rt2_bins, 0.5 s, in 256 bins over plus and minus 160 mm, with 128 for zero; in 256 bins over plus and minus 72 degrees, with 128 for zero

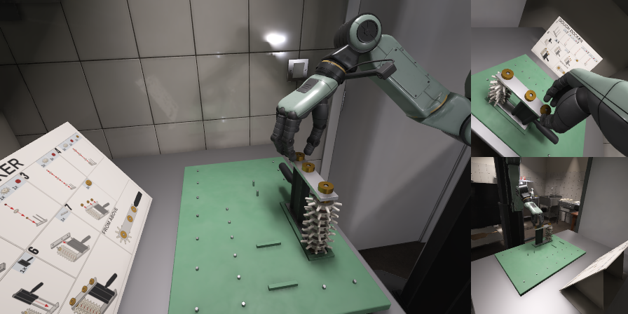R 490 18 194, 0 0 -100, 95 32 0, 28, tips 19 33 148, 31 81 150, 8 80 149, -13 48 79. Base. Camera 631 481 422, 2 -89 -46, -100 0 -4

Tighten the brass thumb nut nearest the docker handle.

0 128 128 125 128 128 128 188 128 126 128 128 128 128 128 128 129 128 128 129 128 128 128
